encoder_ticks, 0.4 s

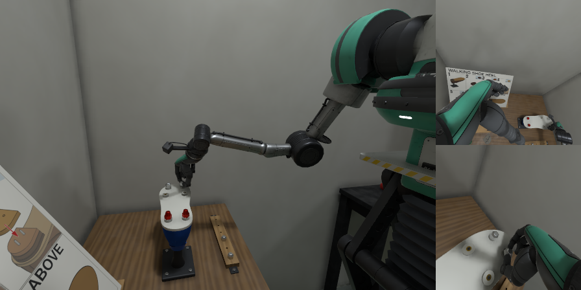R joints 11 18 5 89 -15 -84 63, 469 -442 171, 1 1 -100, 35 -94 -1, 5, tips 18 32 106, 18 60 108, 6 44 68, -10 40 60, -21 40 54. L joints 71 18 -25 100 57 -106 85, 498 31 646, -4 -73 -68, -93 -23 29, 96, tips 15 12 123, 21 -106 124, 4 -106 125, -13 -107 122, -28 -104 102. Torso joints 428. Base. Camera 514 262 494, -23 -94 -24, -97 23 2
2174,2255,2105,3063,1876,1087,2761,5,18,32,106,18,60,108,6,44,68,-10,40,60,-21,40,54,2852,2252,1763,3181,2693,847,3019,96,15,12,123,21,-106,124,4,-106,125,-13,-107,122,-28,-104,102,428,0,0,2048

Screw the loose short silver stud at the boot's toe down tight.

2436,2140,2177,2722,1645,854,3225,0,18,38,103,19,53,104,6,44,64,-10,41,58,-21,40,52,2854,2250,1761,3178,2692,848,3019,96,15,12,123,21,-106,124,4,-106,125,-13,-107,122,-28,-104,102,428,0,0,2048
